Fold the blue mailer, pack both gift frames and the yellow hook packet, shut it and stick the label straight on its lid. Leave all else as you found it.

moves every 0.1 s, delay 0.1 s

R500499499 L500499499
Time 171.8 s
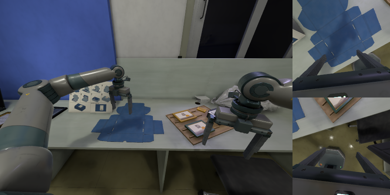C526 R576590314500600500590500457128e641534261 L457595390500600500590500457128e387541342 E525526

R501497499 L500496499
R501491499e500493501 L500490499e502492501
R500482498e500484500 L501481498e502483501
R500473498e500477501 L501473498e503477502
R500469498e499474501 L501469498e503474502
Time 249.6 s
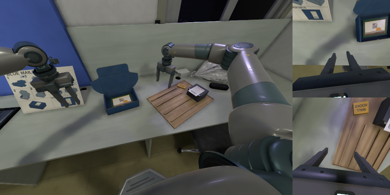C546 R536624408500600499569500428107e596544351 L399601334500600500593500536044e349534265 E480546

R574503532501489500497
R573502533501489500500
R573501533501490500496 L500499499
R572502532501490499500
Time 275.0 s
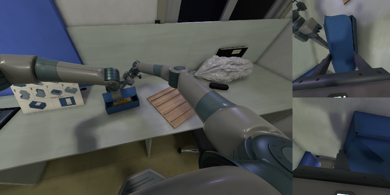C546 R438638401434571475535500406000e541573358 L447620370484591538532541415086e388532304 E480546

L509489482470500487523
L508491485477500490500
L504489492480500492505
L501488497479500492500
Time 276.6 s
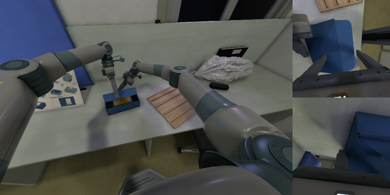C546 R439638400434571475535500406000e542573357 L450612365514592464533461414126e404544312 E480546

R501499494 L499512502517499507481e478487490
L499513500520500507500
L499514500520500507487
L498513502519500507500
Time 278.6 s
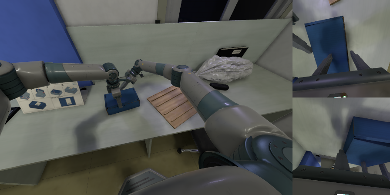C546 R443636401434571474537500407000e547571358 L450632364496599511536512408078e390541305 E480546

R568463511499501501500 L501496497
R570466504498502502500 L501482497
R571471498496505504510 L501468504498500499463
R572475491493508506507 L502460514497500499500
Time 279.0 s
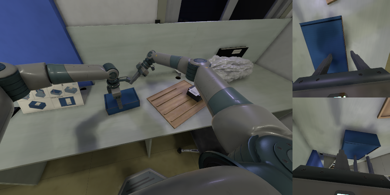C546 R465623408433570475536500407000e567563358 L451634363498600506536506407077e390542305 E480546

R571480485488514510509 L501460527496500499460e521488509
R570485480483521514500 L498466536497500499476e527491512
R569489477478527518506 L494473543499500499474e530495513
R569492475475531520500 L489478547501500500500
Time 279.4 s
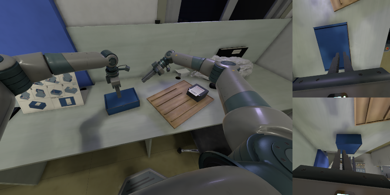C546 R491615405425562477524493403008e597564350 L451621370499600502536502407016e395537308 E480546

R569492474474533521506e585512434 L489484539502500501500
R570493474473535522500e578504429 L492491523
R570494476474534522505
R568495478475533521500
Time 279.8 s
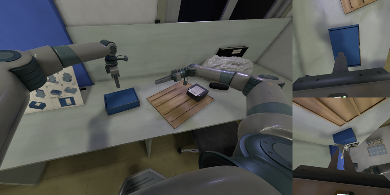C546 R515612396407537496491466406020e628568326 L448614385499600501536502407000e404537311 E480546

R565497480476530519504
R561499481478528518500
R558500482479527517500
R546500486483522513500
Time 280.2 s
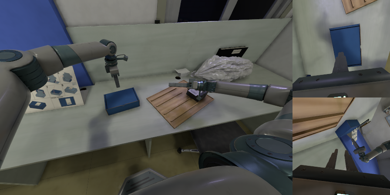C546 R542611388406515530469432434029e646562303 L447613386499600502536503407000e404537312 E480546

R527499492490513508500
hold
hold
hold
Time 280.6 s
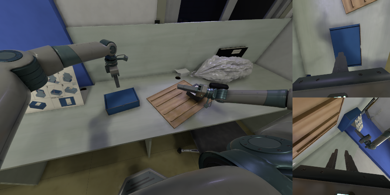C546 R554611385412510546466420451029e651555295 L447613387499600503536503407000e404537312 E480546

hold
R521500492493509506500
R543502486486519512500
R563505480479527517500
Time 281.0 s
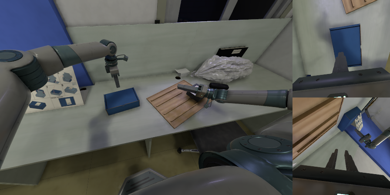C546 R556611384413509548467418454029e652554294 L447613386499600503536503407000e404537311 E480546

R572507478476532519500
R577509477474534520500e507465469
R580511476474535520500e506467467
R566509479479529517500e503474475
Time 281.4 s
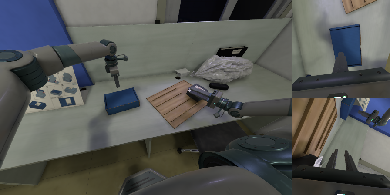C546 R580614377433509574476403491029e655541283 L447613386499600503536503407000e404537312 E480546

R539505486488518511500
R515502494
hold
hold
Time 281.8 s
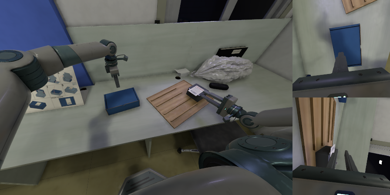C546 R597616372453515587492401513029e656534277 L447613387499600503536503407000e404537312 E480546

hold
hold
hold
R498498499 L499498499
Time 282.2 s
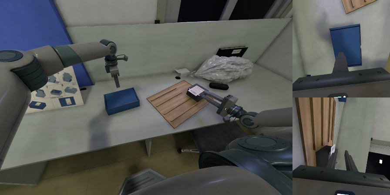C546 R597616372453515587493401513029e656534277 L447613386499600503536503407000e404537312 E480546

hold
R498498499
L499499498
R499498499
hold
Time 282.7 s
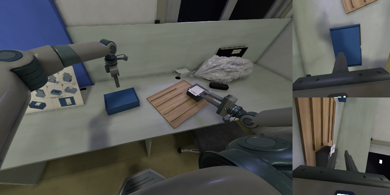C546 R597616372453515587493401513029e656534277 L447613387499600503536503407000e404537312 E480546

R499501500
R498515505
R496530512499499500500
R492537521
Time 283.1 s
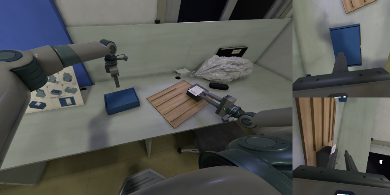C546 R597619374453515587493401513029e656535278 L447613387499600503536503407000e404537312 E480546

R488533528
R485522530
R485512527
R489503517
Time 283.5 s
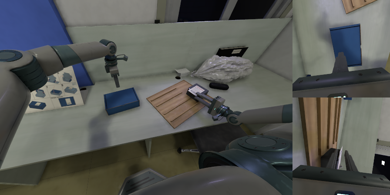C546 R592630383452516586493401514029e654548286 L447613386499600503536503407000e404537311 E480546

hold
R499499501
R500499499
hold
hold
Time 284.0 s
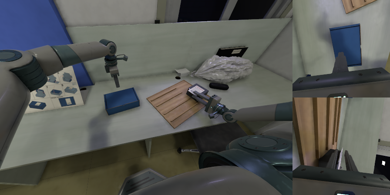C546 R591631387452516586493401514029e654551289 L447613386499600503536503407000e404537312 E480546

hold
R500499499
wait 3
R500499499500500499471
hold
hold
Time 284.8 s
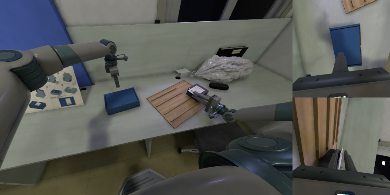C546 R591631387452516586492401514008e654551289 L447613386499600503536503407000e404537312 E480546

hold
R499494498501500501500
R499485498
R499474498503500501500
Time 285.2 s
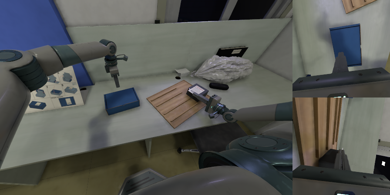C546 R591631387452516586492401514000e654551289 L447613386499600503536503407000e404537312 E480546

R499465498504500502500
R490462503504498502500
R473463511501494501500
R453469514500489500500
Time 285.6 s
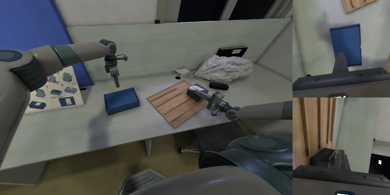C546 R590621387451512587494401510000e655546286 L447613386499600503536503407000e404537312 E480546

R438477509499484499500
R428486500500479499500
R422492493500475499500
R420497489500474500500
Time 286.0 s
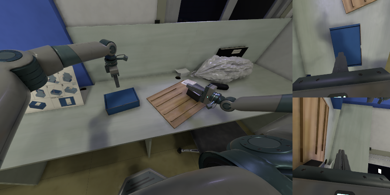C546 R574612391440513579492401510000e654548288 L447613386499600503536503407000e404537312 E480546

R421499487500474500500
R422500486500475500500
R424499486500475499500e478530539
R424499486500475499500e472527545
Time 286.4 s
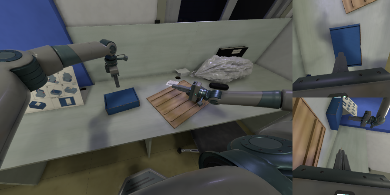C546 R546612387418513556490401507000e649559298 L447613386499600503536503407000e404537311 E480546

R421499484500473499500
R418500483500472499500
R420500483500472499500
R421500483500473499500
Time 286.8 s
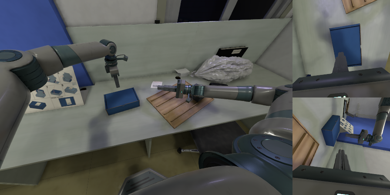C546 R518612383405513528488401503000e638568315 L447613386499600503536503407000e404537311 E480546

R421501483500474499500e436507561
R422503483500476499500
R424507483500479499500
R427513482500483499500
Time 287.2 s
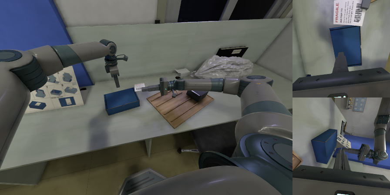C546 R490612377401513496487401499000e617571336 L447613386499600503536503407000e404537311 E480546

R429519481500488499500
R436522481500493499500
R457517487e462515513
R480508493e481507506
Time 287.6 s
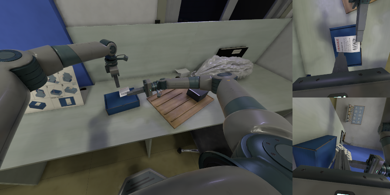C546 R464618371404514475486401496000e595577348 L447613386499600503536503407000e404537311 E480546

Re494501502
hold
hold
hold
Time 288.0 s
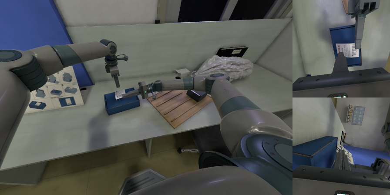C546 R457621369404514474486401496000e591579349 L447613386499600503536503407000e404537311 E480546

hold
hold
L499499499
hold
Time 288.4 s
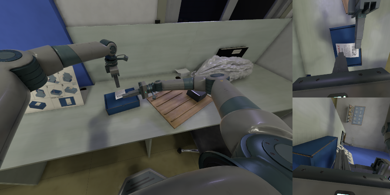C546 R457621369404514474486401496000e591579349 L447613386499600503536503407000e404537311 E480546

hold
R499501499 L499502499
R500508499498499500500 L499516501500499499500
R500516499497498499500 L499531504
R500520499495498498500 L499540503
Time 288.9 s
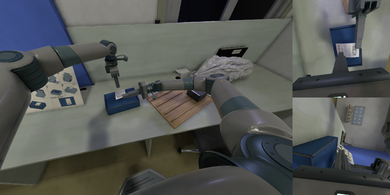C546 R457622369405514474486401497000e590579349 L447615387499600503537503407000e404538312 E480546

R500518499495499498500 L499540501501499500500
R500511499 L499533499
R500504498 L499525498e504514502
Re496499502 L500517499
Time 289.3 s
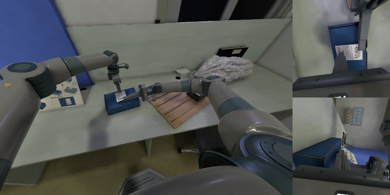C546 R457628369405514472484401502000e588582349 L447628387499600502538503407000e405547312 E480546

L500511499
hold
R499499498500499499514
R499496498
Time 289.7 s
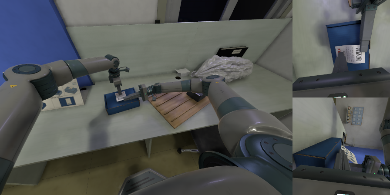C546 R457629370405515472484401502000e588582350 L447633388499600503538503407000e406548313 E480546

R500493499500500500500
R505494493
R512496484 L499502498
R518498476 L499495498
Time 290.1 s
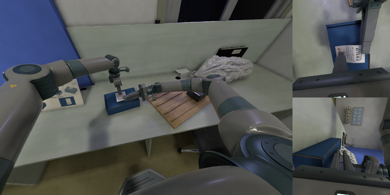C546 R457627369405515472484401502014e588581350 L447633388499600503538503408000e406548313 E480546

R523496472 L500489495
R530487476 L506488482
R536475484 L511493470
R541466493 L510505472
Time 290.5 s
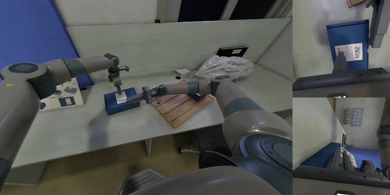C546 R465626360405515472484401503014e599579345 L447631386499600503538503408000e404546312 E480546

R543463500500499500526 L505514484
R542462506 L501515495
R540464509500499500540 L500507498
R539467509500499500540e525476486 L500496498
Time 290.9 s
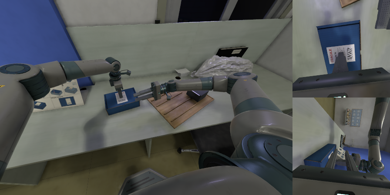C546 R479615360405515472484401502032e613570340 L450633380499600504538504408000e400547311 E480546

R538471507500499500534e524479485 L501489495
R526480503e515486490 L506487482
R513489499 L511491469
L510504472
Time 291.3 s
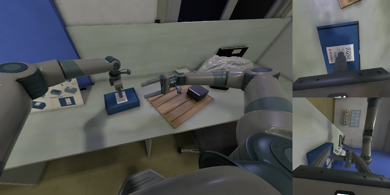C546 R494603363405515472484401502090e621562334 L451631377499600503538503408000e399545310 E480546

R499499499500500500500 L505514484
L501515494
hold
hold
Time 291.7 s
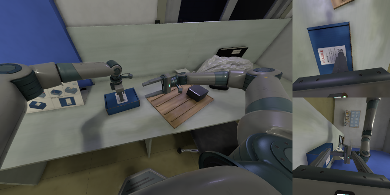C546 R494603363405515471484401502090e622562334 L454634371499600503538504408000e396545309 E480546

hold
hold
L500491498499501500500
L497476497499502500520e499485498
L486462492
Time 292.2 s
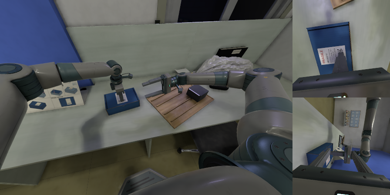C546 R494603363405515471484401502090e622562334 L454633370499600503537503407000e396545309 E480546

L474456485499502499540
L466456479
L462457478498500499520
L462457479e470476477
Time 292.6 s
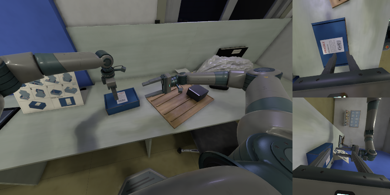C546 R494603363405515471484401502090e622562334 L445618366500600502535502407055e389536304 E480546

R500499499 L465460480498500499500e473477477
L476472486
L488486492
hold
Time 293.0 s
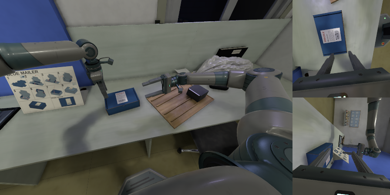C546 R494603363405515471484401502090e622562334 L434606360501600501536500407060e378528296 E480546

hold
hold
hold
hold
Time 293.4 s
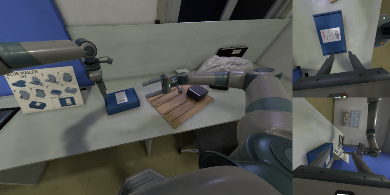C546 R494603363405515471484401502090e622562334 L434606360501600500536500407060e378528295 E480546

hold
hold
hold
hold
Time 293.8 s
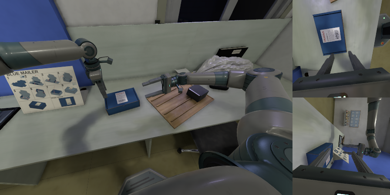C546 R494603363405515471484401502090e622562334 L434606360501600500536500407060e378528295 E480546

hold
